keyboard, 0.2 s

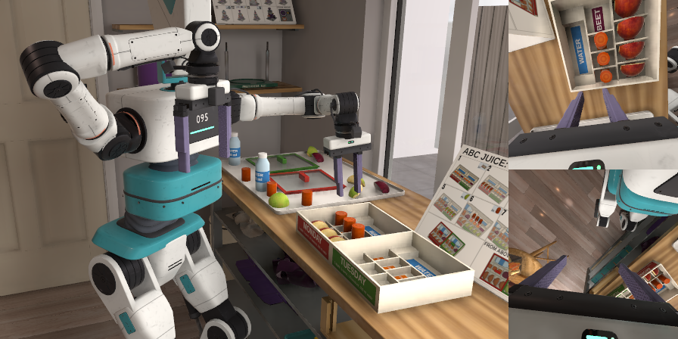R -106 296 1051, 0 100 0, 55 0 84, 128. L 280 486 1392, 9 100 2, -95 9 -29, 46. Base. Camera 1394, 0 29 96, 100 0 0

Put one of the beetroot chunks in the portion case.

L> a3 r4 w62 i1 e1 l2
